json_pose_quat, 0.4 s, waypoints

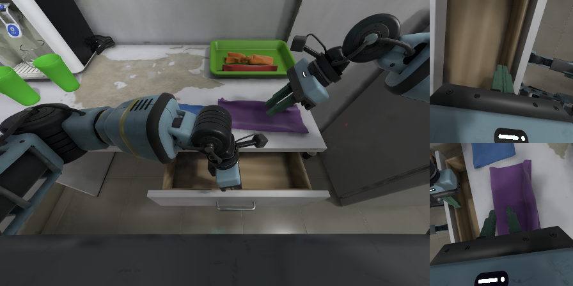R 543 -156 196, 3 57 -82, 100 -6 0, 24. L 368 -60 80, -17 -31 -94, -98 -1 18, 0. Base. Head 0 57. Camera 233 0 500, 54 0 -84, 0 -100 0
{"right": {"position": [0.543, -0.156, 0.196], "rotation": [0.206, -0.694, -0.655, -0.217], "gripper": 0.024}, "left": {"position": [0.368, -0.060, 0.080], "rotation": [0.173, 0.708, -0.683, 0.045], "gripper": 0.000}, "base": [0.000, 0.000, 0.000], "head": [-0.002, 1.001]}

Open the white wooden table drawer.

{"left": {"position": [0.328, -0.061, 0.078], "rotation": [0.207, 0.710, -0.673, 0.009], "gripper": 0.005}, "head": [-0.004, 0.999]}
